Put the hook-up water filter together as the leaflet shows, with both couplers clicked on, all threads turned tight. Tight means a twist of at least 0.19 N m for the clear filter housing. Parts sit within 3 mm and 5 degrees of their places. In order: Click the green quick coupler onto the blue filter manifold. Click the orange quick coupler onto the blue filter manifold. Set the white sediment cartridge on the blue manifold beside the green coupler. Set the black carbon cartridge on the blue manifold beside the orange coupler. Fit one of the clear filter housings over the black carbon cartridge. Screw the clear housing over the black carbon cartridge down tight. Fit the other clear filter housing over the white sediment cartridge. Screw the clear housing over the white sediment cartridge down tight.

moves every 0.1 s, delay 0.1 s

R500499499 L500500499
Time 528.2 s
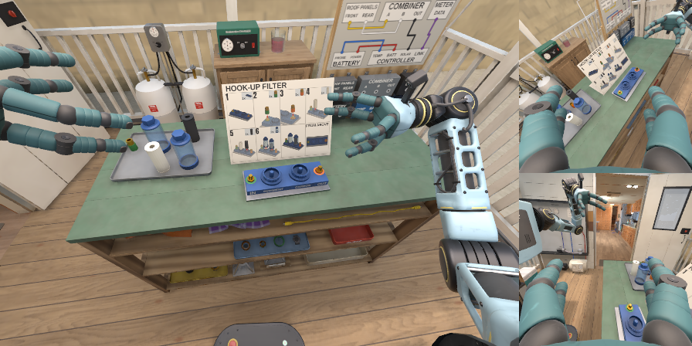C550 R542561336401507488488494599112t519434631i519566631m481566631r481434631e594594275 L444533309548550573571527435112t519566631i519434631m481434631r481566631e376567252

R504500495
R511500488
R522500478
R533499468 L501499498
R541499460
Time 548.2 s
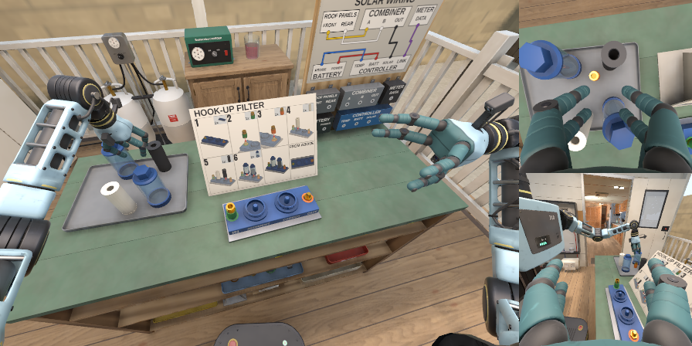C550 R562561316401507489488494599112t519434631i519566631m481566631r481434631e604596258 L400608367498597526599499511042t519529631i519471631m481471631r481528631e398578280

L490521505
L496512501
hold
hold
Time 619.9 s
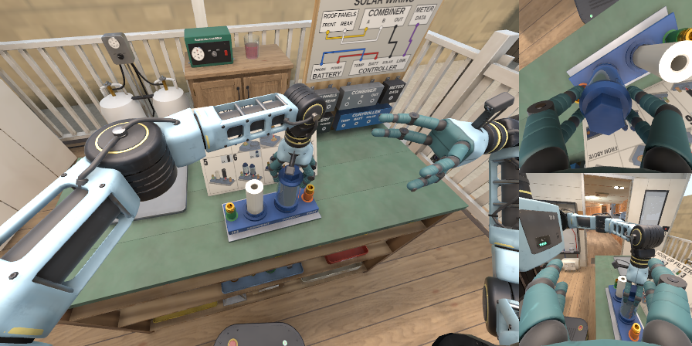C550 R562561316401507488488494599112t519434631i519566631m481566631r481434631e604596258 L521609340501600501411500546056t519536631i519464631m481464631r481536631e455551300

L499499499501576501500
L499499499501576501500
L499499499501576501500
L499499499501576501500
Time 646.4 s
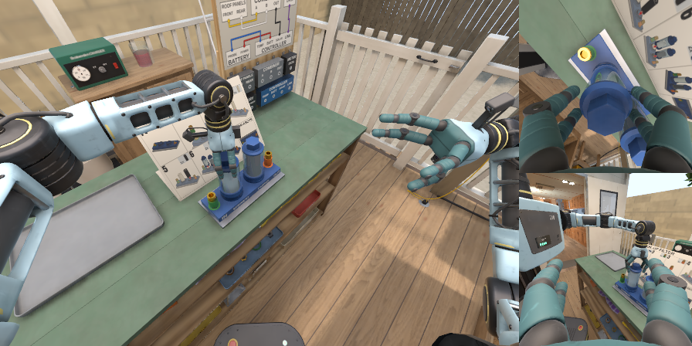C550 R562561316401507488488494599112t519434631i519566631m481566631r481434631e604596258 L475607351501600500465501593068t518542631i519458631m481458631r481542631e419549298

L499499499499424501500
L499499499499424501500e502497500
L499499499500424500500
L499499499500423500500
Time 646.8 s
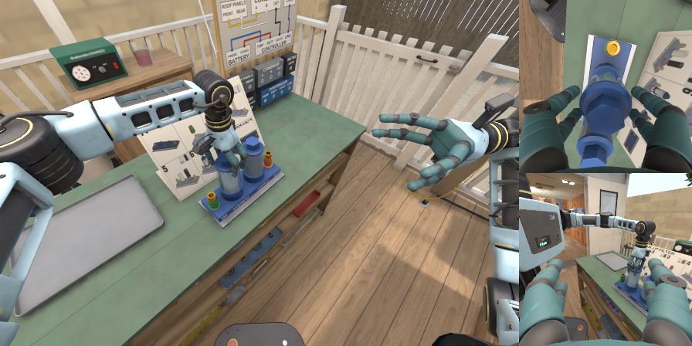C550 R562562316401507488488494599112t519434631i519566631m481566631r481434631e604596257 L475607351501600499407501538068t518542631i519458631m481458631r481542631e419548298

L499499498500427500500
L498499498499446500500
hold
L499500499
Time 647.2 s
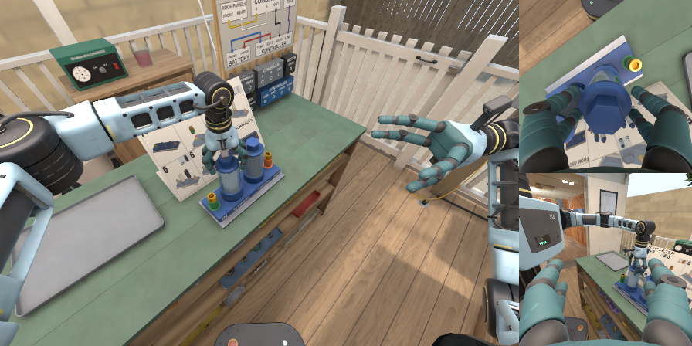C550 R562562316401507488488494599112t519434631i519566631m481566631r481434631e604596257 L475608351501600500406500467068t518542631i519458631m481458631r481542631e419548298

L499500499
hold
hold
Lt500493500i500506500m500506500r500494500
L499499499501501500500t500487500i500512500m500512500r500488500
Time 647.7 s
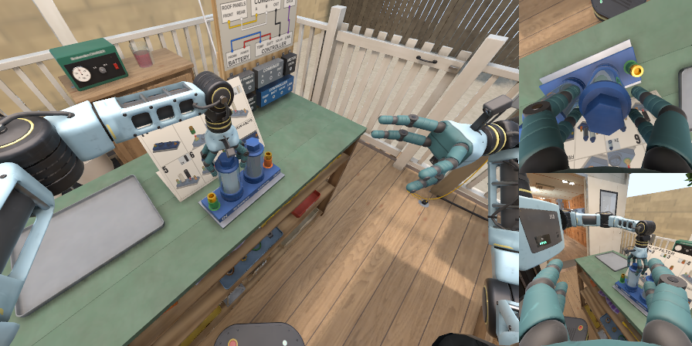C550 R562562316401507488488494599112t519434631i519566631m481566631r481434631e604596257 L475608351501600499408500461068t518542631i519458631m481458631r481542631e419549298

L499499499501503500500t500487500i500512500m500512500r500488500
L499499499501507500500t500499500i500502500m500502500r500498500
L499499499500520500500t500496499i500509499m500509499r500492499
L499500499500535500500t500491498i500517497m500517497r500485497
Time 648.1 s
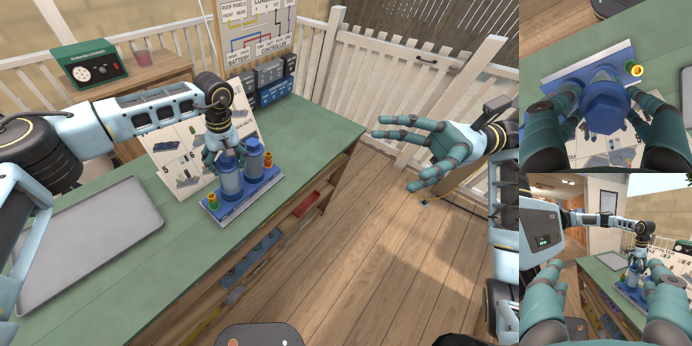C550 R562562316401507488488494599112t519434631i519566631m481566631r481434631e604596257 L475608351501600500406501465058t519536631i519462631m481462632r481537631e419549298

L499500499500552500500t500488498i500519497m500519497r500482497
L499500498501564499500r500483497
L499499498501571499500
L499499498501575499500
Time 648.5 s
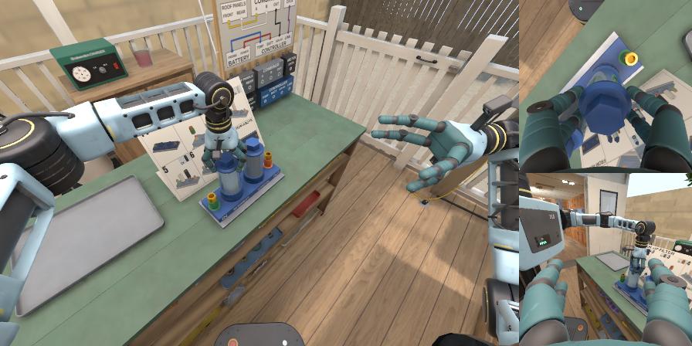C550 R562562316401507488488494599112t519434631i519566631m481566631r481434631e604596257 L475608351501600500402501519055t519535630i519464631m481463631r481536631e419549298

L499499498501576500500
L499499498501576500500
L499499498501576500500
L499499498500576499500
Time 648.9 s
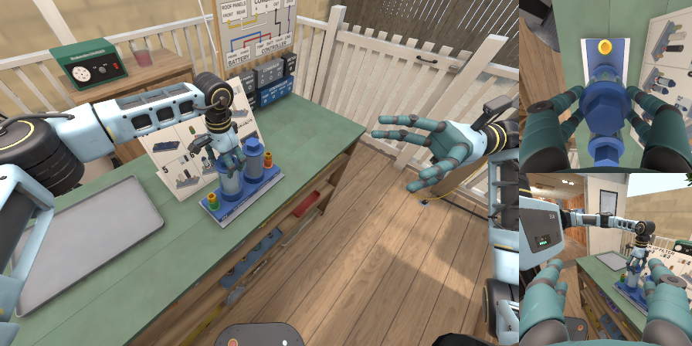C550 R562562316401507488488494599112t519434631i519566631m481566631r481434631e604596257 L475608351501600500446501584055t519535630i519464631m481463631r481536631e419550298

L499500498500576499500
L499500498501576499500
L499500498501577499500
L499500498501577500500
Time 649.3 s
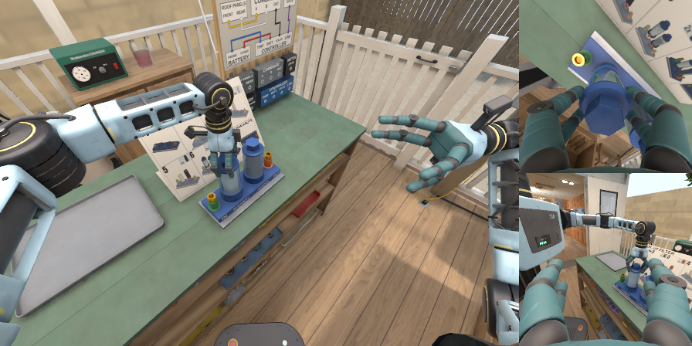C550 R562562316401507488488494599112t519434631i519566631m481566631r481434631e604596257 L475608351501600499515501599055t519535630i519464631m481464631r481536631e419550298

L499500498501577500500
L499500497501576500500
L499500497501576499500
L499500497501576499500
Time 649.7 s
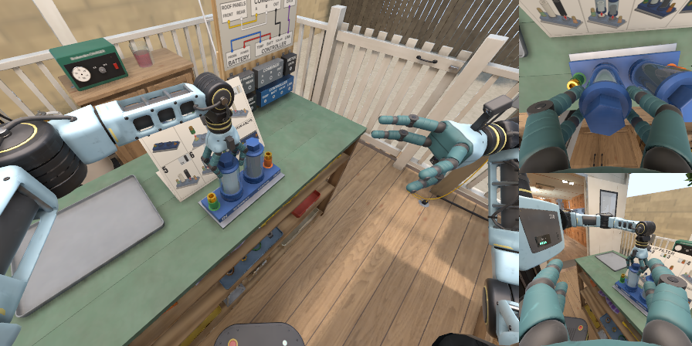C550 R562562316401507488488494599112t519434631i519566631m481566631r481434631e604596257 L475609351500600500583500555055t519535630i519464631m481464631r481536631e419551298

L498500498500576499500
L498500498500577499500
L498500498500577499500
L498500498501576499500
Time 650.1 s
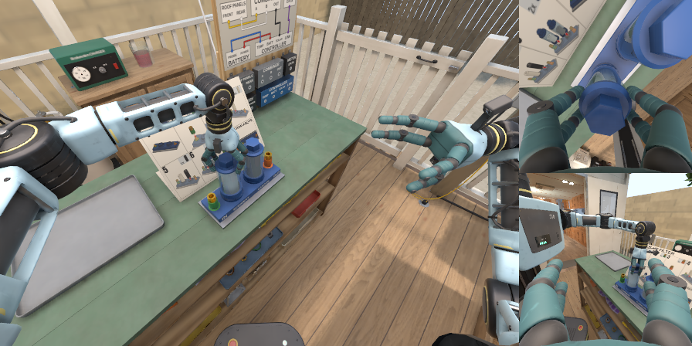C550 R562562316401507488488494599112t519434631i519566631m481566631r481434631e604596257 L475609351500600499594499467055t519535630i519464631m481464631r481536631e419551298

L498500498501576499500
L498500498501576499500
L498500498500576499500
L498500498500576500500
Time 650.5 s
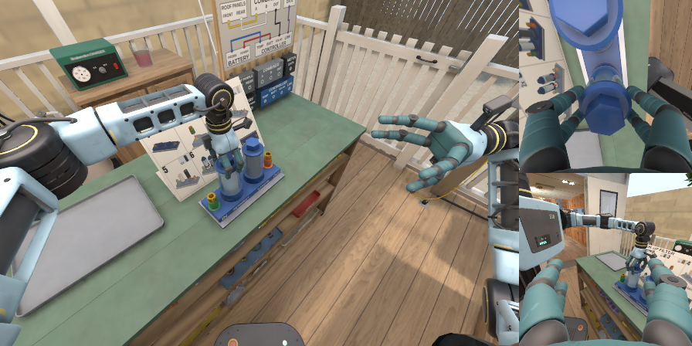C550 R562562316401507488488494599112t519434631i519566631m481566631r481434631e604596257 L475609351501600500549500413055t519535630i519464631m481464631r481536631e419551298

L498500498500576500500
L498500498500573500500
L498500498500554499500
hold
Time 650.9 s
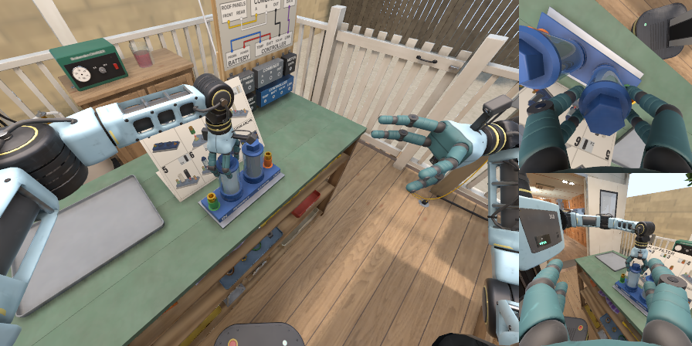C550 R562562316401507488488494599112t519434631i519566631m481566631r481434631e604596257 L475609351501600500470500405055t519535630i519464631m481464631r481536631e419552298

L498499498500513500500
hold
hold
hold
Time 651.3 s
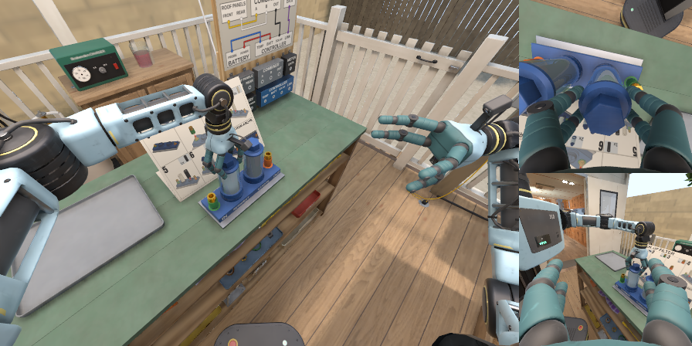C550 R562562316401507488488494599112t519434631i519566631m481566631r481434631e604596257 L475609351501600500445500417055t519535630i519464631m481463631r481536631e419552298

Lt499492499i501513498m501513498r501488498
L499499499500499500500t500497500i500504500m500504500r500496500
L499499499500497500500t500501500i500499500m500499500r500501500
L499499499500492500500t500503500i500497500m500497500r500503500
L499500499500479500500t500505500i500496500m500496500r500505500
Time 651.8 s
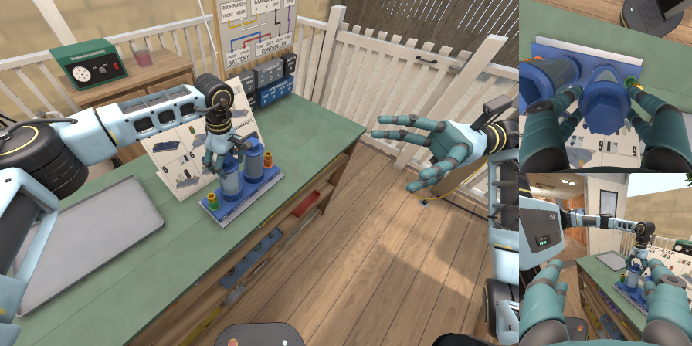C550 R562562316401507488488494599112t519434631i519566631m481566631r481434631e604596257 L475609351501600500446500416058t519536631i519462631m481461631r481537631e419552298

L499500499500463500500t500506500i500495500m500495500r500506500
L499500499500446500500m500498500r500504500e500498501
L499499498500435500500t500502500i500499500r500501500
L499499498499428500500
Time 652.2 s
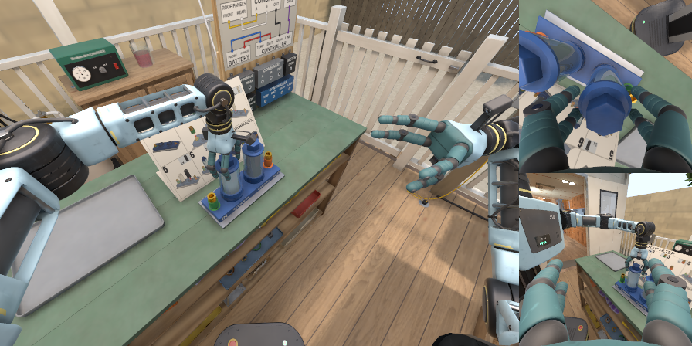C550 R562562316401507488488494599112t519434631i519566631m481566631r481434631e604596257 L475609351500600500483500402069t519542631i519457631m481458631r481542631e419551298

L499499498499425500500
L498500499499424500500
L498500499500424500500
L499499499500424500500
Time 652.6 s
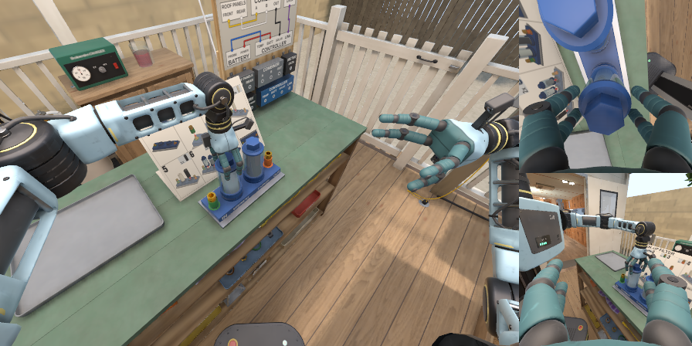C550 R562561316401507488488494599112t519434631i519566631m481566631r481434631e604596257 L475608351501600499567499426068t519542631i519458631m481458631r481542631e419550298

L499499499500424500500
L499499498500424500500
Re500500502 L499500498499424500500e502497500
L499500498499424500500
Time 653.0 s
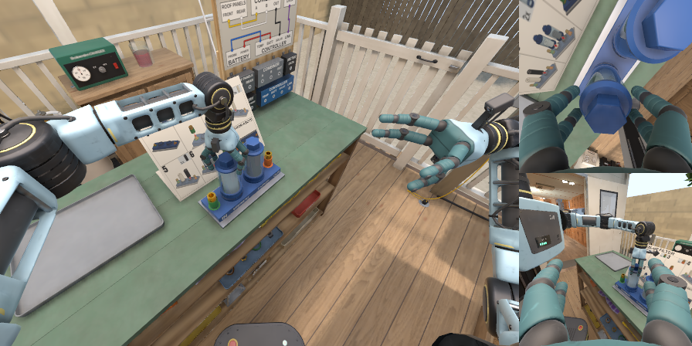C550 R562561316401507488488494599112t519434631i519566631m481566631r481434631e604596257 L475608351501600500600499498068t519542631i519458631m481458631r481542631e419550298

L499499499499424500500
L499499499500424500500
L499499499500424501500
L499499499499424501500
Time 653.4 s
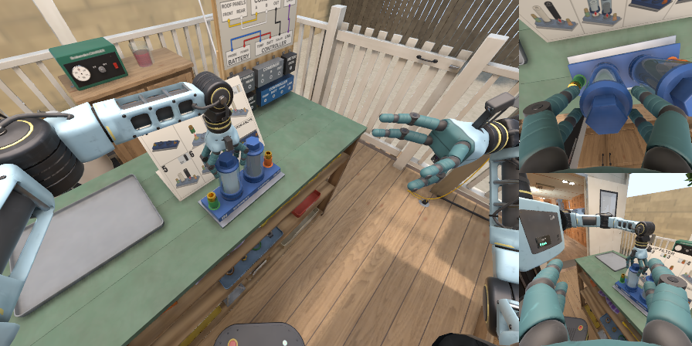C550 R562561316401507488488494599112t519434631i519566631m481566631r481434631e604596258 L475608351501600500576499565068t519542631i519458631m481458631r481542631e419549298

L499499499499424500500
L499500499499424500500
L499500499500424500500
L499500498499424500500
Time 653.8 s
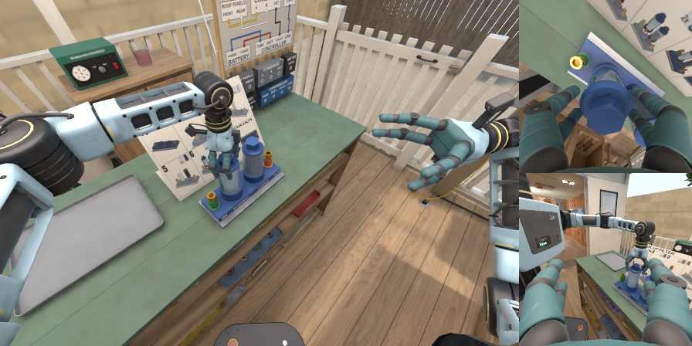C550 R562561316401507488488494599112t519434631i519566631m481566631r481434631e604596258 L475608351501600500505500600068t519542631i519458631m481458631r481542631e419549298

L499499498499424500500
L499499498499424500500
L499499499499424500500e503495501
L499500499499424500500
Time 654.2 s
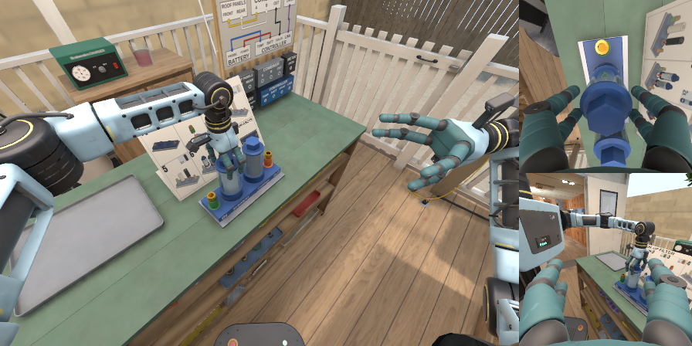C550 R562561316401507488488494599112t519434631i519566631m481566631r481434631e604596258 L475608351501600500423501564068t519542631i519458631m481458631r481542631e419549298

L499500499499424500500
L499500499499424500500
L499499499499427500500
L499499499500446500500
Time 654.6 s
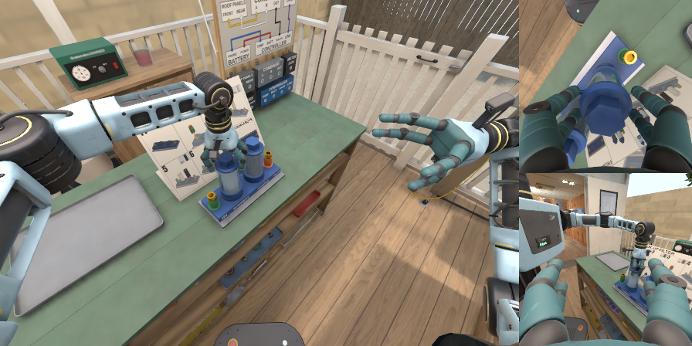C550 R562561316401507488488494599112t519434631i519566631m481566631r481434631e604596258 L475608351501600499401501488068t519542631i519458631m481458631r481542631e419548298

hold
L499499498500487500500
hold
hold
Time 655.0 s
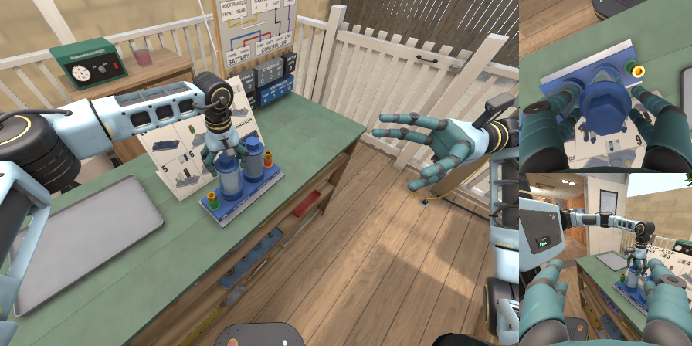C550 R562561316401507488488494599112t519434631i519566631m481566631r481434631e604596258 L475608351501600500408501461068t519542631i519458631m481458631r481542631e419547298

hold
L499500499500501500500t500493501i500506500m500506500r500494500
L499500499500502500500t500487501i500512500m500512500r500488500
L499500499500503500500t500488500i500512500m500512500r500488500
L499499499500507500500t500500499i500502500m500502500r500498500
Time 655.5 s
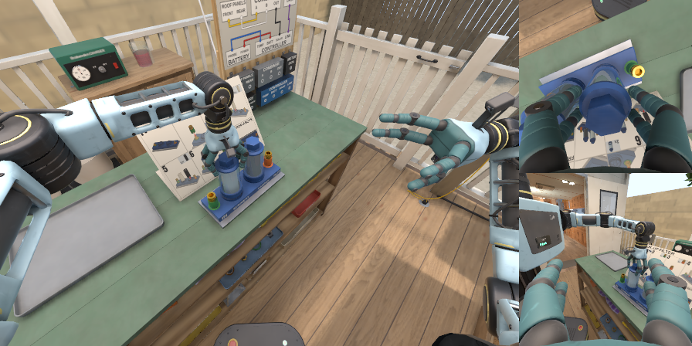C550 R562561316401507488488494599112t519434631i519566631m481566631r481434631e604596258 L475608351501600499408501462056t519535632i519463631m481462631r481537631e419547298

L499499499501520500500t500496499i500508499m500509499r500492499
L499500499501535500500t500491498i500516497m500517497r500485497
L498500499501552500500t500489498i500517497m500518497r500482497
L498499499501564500500
